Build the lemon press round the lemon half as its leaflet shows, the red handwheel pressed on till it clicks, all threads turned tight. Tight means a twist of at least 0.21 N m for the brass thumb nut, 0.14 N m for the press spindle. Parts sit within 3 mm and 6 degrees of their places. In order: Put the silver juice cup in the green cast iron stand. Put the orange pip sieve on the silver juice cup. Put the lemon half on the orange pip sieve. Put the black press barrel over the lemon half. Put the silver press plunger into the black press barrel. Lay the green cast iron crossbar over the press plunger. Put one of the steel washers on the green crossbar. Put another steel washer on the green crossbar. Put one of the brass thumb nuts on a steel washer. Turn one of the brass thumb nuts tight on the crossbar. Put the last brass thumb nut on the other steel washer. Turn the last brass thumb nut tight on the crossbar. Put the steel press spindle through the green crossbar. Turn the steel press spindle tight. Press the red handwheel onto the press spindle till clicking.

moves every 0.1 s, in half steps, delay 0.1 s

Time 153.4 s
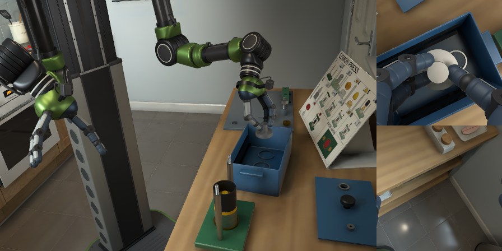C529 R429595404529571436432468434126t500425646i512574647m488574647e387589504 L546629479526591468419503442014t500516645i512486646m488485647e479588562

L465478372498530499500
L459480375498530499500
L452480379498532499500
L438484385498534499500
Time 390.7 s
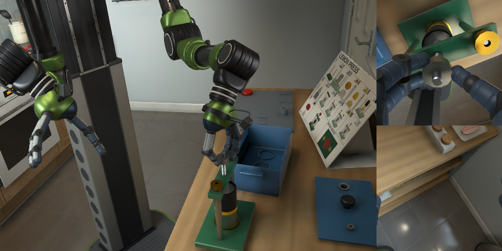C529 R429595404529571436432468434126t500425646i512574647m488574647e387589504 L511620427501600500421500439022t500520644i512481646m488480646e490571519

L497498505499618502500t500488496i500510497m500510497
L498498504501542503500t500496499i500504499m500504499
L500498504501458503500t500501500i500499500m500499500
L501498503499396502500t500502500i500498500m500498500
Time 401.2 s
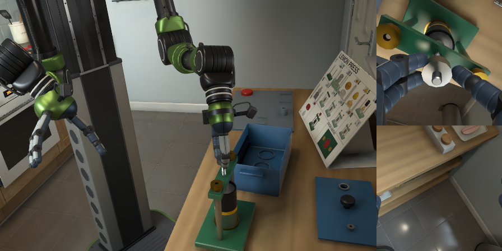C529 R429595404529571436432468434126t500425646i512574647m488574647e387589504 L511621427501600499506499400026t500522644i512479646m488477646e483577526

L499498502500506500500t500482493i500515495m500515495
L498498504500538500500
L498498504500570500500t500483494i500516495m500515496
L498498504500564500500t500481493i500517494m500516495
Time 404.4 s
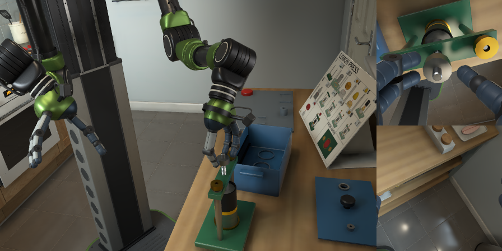C529 R429595404529571436432468434126t500425646i512574647m488574647e387589504 L511618427501600499438499422039t500528645i512472647m488472646e489572521

L509458531476498490500t500514500i500487500m500487500
L516472556466496487500t500516500i500485500m500485500
L528488589463494485500i500488500
L539502612463492485500t500506500
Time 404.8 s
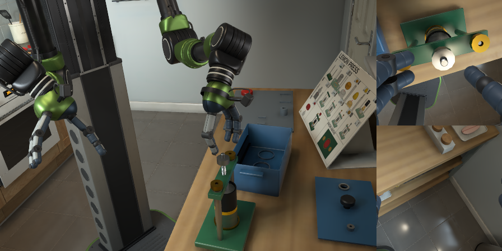C529 R429595404529571436432468434126t500425646i512574647m488574647e387589504 L512610431505599486438493422059t500539645i512463647m488463646e487578529

L545516627467492485500
L547526630471492487500
L546532629474494489500
L546534629478494491500
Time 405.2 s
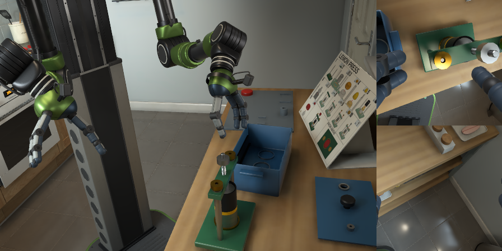C529 R429595404529571436432468434126t500425646i512574647m488574647e387589504 L520612450514593466440481422071t500545645i512456647m488457646e479587554

L545534627481494493500
L545532627483492494500
L545532627485492494500
L545532627485492494500
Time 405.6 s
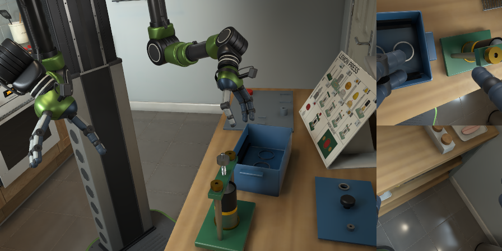C529 R429595404529571436432468434126t500425646i512574647m488574647e387589504 L529618472520587455442473423071t500545645i512456647m488457646e468590572

L545532627488492494500
L543532626489492494500
L540532627491490495500
L538532628493488496500
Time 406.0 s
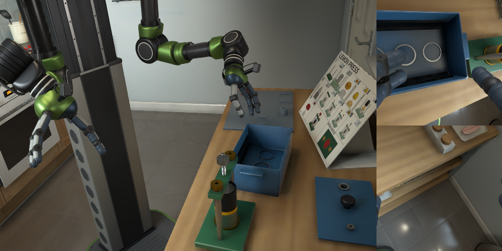C529 R429595404529571436432468434126t500425646i512574647m488574647e387589504 L537623495525582449445468423071t500545645i512456647m488457646e457589578

L535534628496486495500
L534532630498486495500
L530532630500484496500
L528532629500482496500
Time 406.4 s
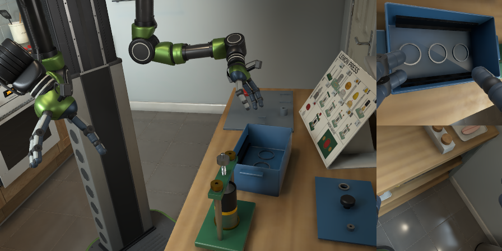C529 R429595404529571436432468434126t500425646i512574647m488574647e387589504 L544629517531579447450466420071t500545645i512456647m488457646e450588575

L525532630503480495500
L524532632505478496500
L521532633507478495500
L519532634507476495500
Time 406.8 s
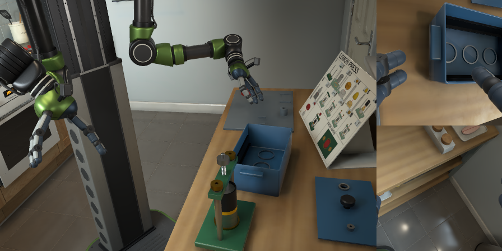C529 R429595404529571436432468434126t500425646i512574647m488574647e387589504 L549634540540577450458467415071t500545645i512456647m488457646e450588569

L515532632509474496500
L513532633509472496500
L510532633511470497500
L508530632512468499500
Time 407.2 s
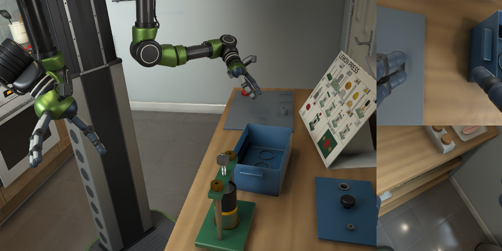C529 R429595404529571436432468434126t500425646i512574647m488574647e387589504 L553640563549577460471471409071t500545645i512456647m488457646e454588565

L505530633513468500500
L505530633513468500500
L503530634514468503500
L503528634513468505500
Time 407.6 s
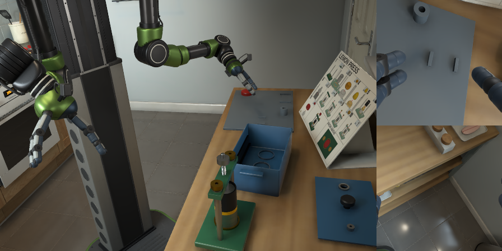C529 R429595404529571436432468434126t500425646i512574647m488574647e387589504 L554645586557578474488477403071t500545645i512456647m488457646e459589564

L503526634514468507500
L503526634513468509500
L503526634512468511500
L504528632511468514500
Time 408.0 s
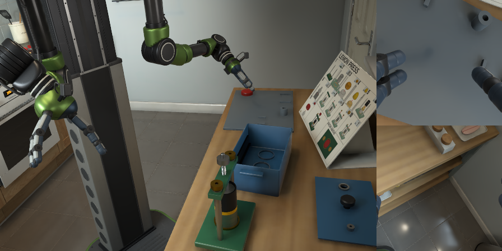C529 R429595404529571436432468434126t500425646i512574647m488574647e387589504 L555650610558581491507484401071t500545645i512456647m488457646e466590569

L503530630511466517500
L504532623510464519500
L503532603510464521500
L503530576506466519500
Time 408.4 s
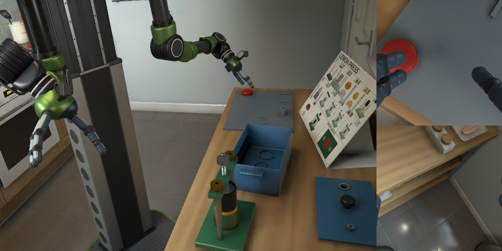C529 R429595404529571436432468434126t500425646i512574647m488574647e387589504 L556656633550586507528492404071t500545645i512456647m488457646e473589578

L501526546505472516500
L500518522503478513500
L499510506
hold
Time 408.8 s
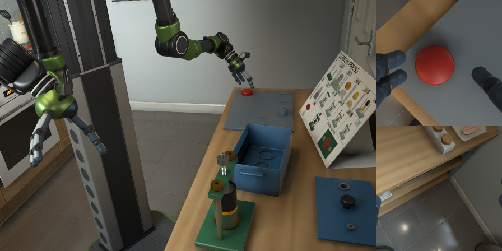C529 R429595404529571436432468434126t500425646i512574647m488574647e387589504 L556661644538591518545498411071t500545645i512456647m488457646e477589583

L498500499
hold
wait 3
L496500498
hold
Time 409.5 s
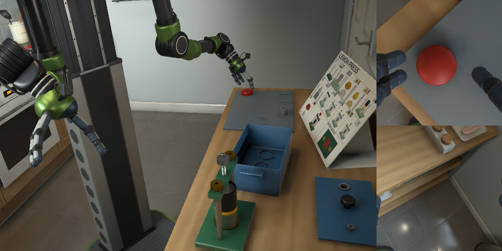C529 R429595404529571436432468434126t500425646i512574647m488574647e387589504 L556661644537591519547499412071t500545645i512456647m488457646e477589583

hold
hold
L502504501494500511500
L506510505490500520500
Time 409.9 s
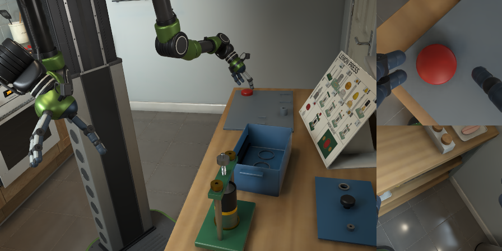C529 R429595404529571436432468434126t500425646i512574647m488574647e387589504 L556661644537591519547499412071t500545645i512456647m488457646e476589583

L510516507485500528500
L510520507483500534500t500495500i500504500m500504500
L508522506480500535500t500496500i500503500m500503500
L506520505480500535500t500487499i500510499m500510500
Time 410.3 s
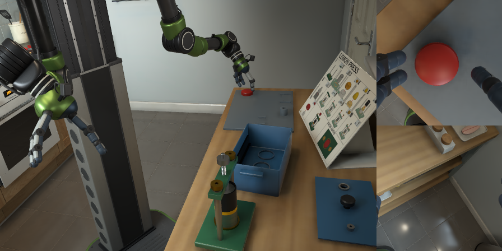C529 R429595404529571436432468434126t500425646i512574647m488574647e387589504 L557665645520597510547500412068t500543645i512458647m488458646e483587590

L503522504483500529500t500497500i500502500m500503500
L501522503487500525500t500488498i500510499m500510499
L498522499492500516500t500504500i500498500m500498500
L498518499t500504501
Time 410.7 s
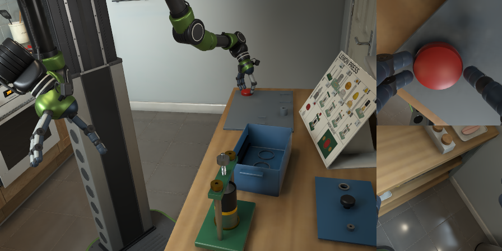C529 R429595404529571436432468434126t500425646i512574647m488574647e387589504 L558670645502600500547499412050t500533644i512465646m488466646e495581602

L498512499t500507502m500495501
Lt500504501
Lt500501500
Lt500496499i500504500m500504500
Li500505500m500505500
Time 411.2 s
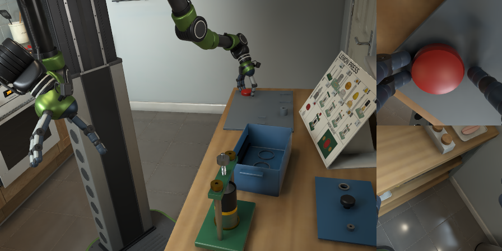C529 R429595404529571436432468434126t500425646i512574647m488574647e387589504 L558671645501600500547499412061t500540646i512461646m488462646e496580603

Lt500495500
Lt500495500i500505500m500505500
Li500505500m500505500
Lt500500501i500500501m500500501
Lt500490498i500507499m500507499
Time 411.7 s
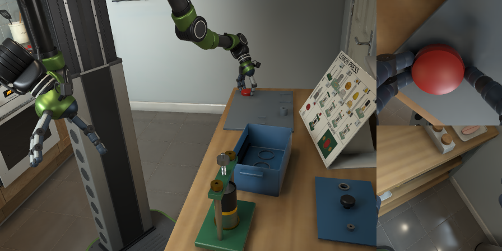C529 R429595404529571436432468434126t500425646i512574647m488574647e387589504 L558671645501600500547500412052t500535645i512466646m488466646e496580603

Lt500480495i500514497m500514497
Lt500473491i500521495m500521495
L498492499
L498484499t500475492i500521495m500522495
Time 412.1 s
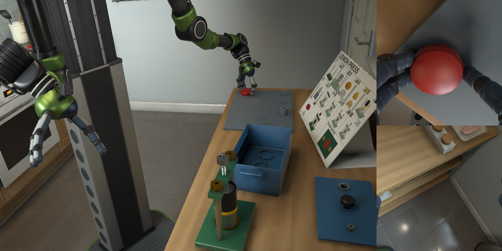C529 R429595404529571436432468434126t500425646i512574647m488574647e387589504 L558671645501600500547500412048t500532645i512467646m488466646e496580603

L498472499m500523495
L498464499
L496464498
L497470501
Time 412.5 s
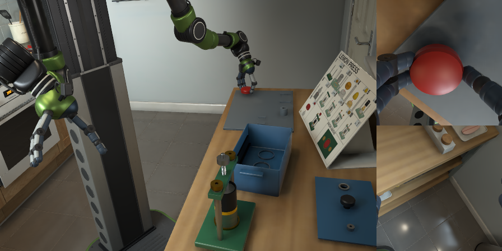C529 R430595404529571436432468434126t500425646i512574647m488574647e387589504 L558668645501600500547499412048t500532644i512468646m488467646e495581601

L497482501
hold
hold
L498498499
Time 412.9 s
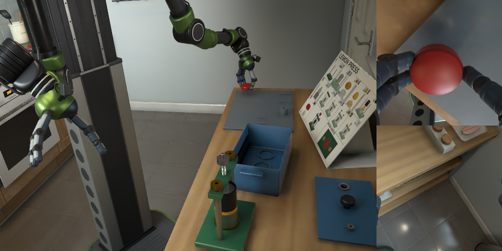C529 R429595404529571436432468434126t500425646i512574647m488574647e387589504 L558664645501600500547499412048t500532644i512468646m488467646e494582600

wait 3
L496482491500504500500
L493466478500508500500
L488454449500512500500
L482452421500514500500
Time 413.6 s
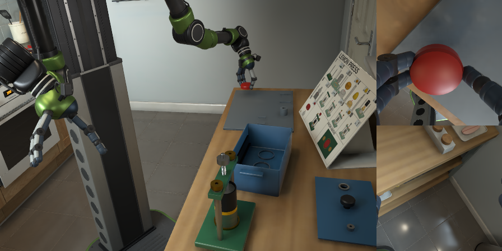C529 R429594404529571435432468434126t500425646i512574647m488574647e387589504 L557662644501600500546499411048t500532644i512468646m488467646e493582598

L475456392500514500500
L473460378499514502500
L470466372499514502500
L470470370497512501500
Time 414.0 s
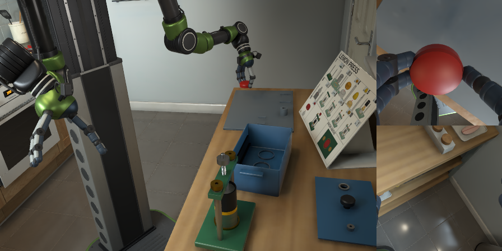C529 R429595404529571435432468434126t500425646i512574647m488574647e387589504 L554654627501600500538500407048t500532644i512468646m488467646e484587586

L470474370498512499500
L472474371497512501500
L471472373497512501500
L471472373497512501500
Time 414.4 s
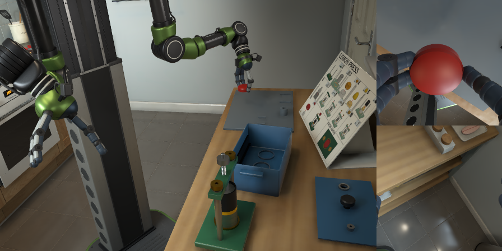C529 R429595404529571436432468434126t500425646i512574647m488574647e387589504 L548648601500600500530500405048t500532644i512468646m488467646e469590572

L471472373498512499500
L472470371500512500500
L472470371499512502500
L471470373497512501500
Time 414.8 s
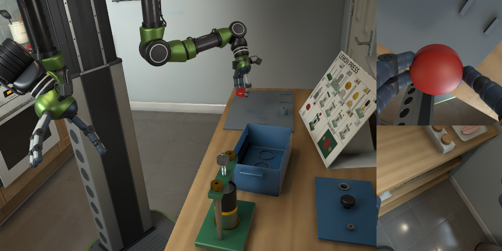C529 R429595404529571436432468434126t500425646i512574647m488574647e387589504 L544644581500600500524500403048t500532644i512468646m488467646e459589568

L471470373497512501500
L471468373497512501500
L472468371497514501500
L472468371497514501500
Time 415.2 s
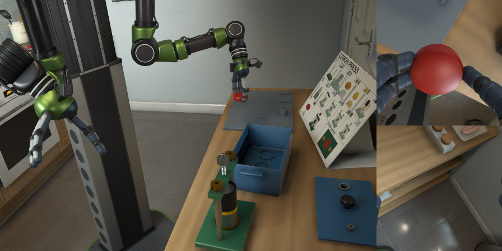C529 R429595404529571436432468434126t500425646i512574647m488574647e387589504 L539639559499600501516501401048t500532644i512468646m488467646e451588571

L474470372498512499500
L474470372497512501500
L474468372496512500500
L474468372496512500500
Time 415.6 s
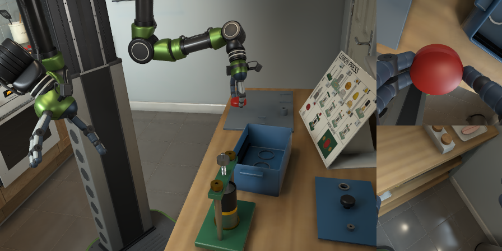C529 R429595404529571436432468434126t500425646i512574647m488574647e387589504 L534633536499600501508501400048t500532644i512468646m488467646e451588577

L474468372497512501500
L475468370497512501500
L475468370497512501500
L474468372497512501500
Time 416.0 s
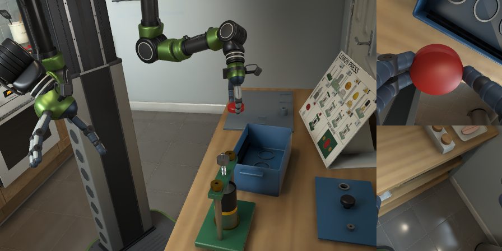C529 R429595404529571436432468434126t500425646i512574647m488574647e387589504 L529628513499600500501500400047t500532644i512468646m488467646e460589577

L474466372497512501500
L472466371499512502500
L474466372499512502500
L474466372499512502500
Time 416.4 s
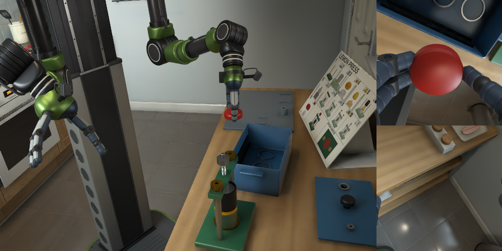C529 R429595404529571436432468434126t500425646i512574647m488574647e387589504 L525622490498600500493500400048t500532644i512468646m488467646e471590569

L474466372497512501500
L472464371497512501500
L471464373497512501500
L473464374498512499500
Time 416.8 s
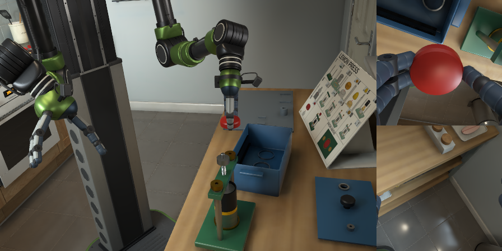C529 R429595404529571436432468434126t500425646i512574647m488574647e387589504 L520617467497600500486500401048t500532644i512468646m488467646e480587554

L473466374498512499500
L472468375497512501500
L474474381499514502500
L476482393499514502500
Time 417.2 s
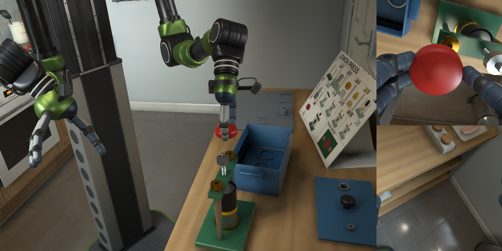C529 R429595404529571436432468434126t500425646i512574647m488574647e387589504 L515611444497600500479500402048t500532644i512468646m488467646e485581536

L482496417498514499500t500476494m500523494
L487508446497514501500
L493510474
L497504492
